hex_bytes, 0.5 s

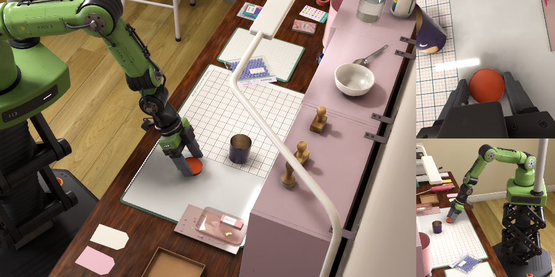R 36 1405 1215, 46 87 -17, -36 0 -93, 61. Camera 1431, 4 73 68, 100 -6 0

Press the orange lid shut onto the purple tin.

8607EA78C7F08377F9789
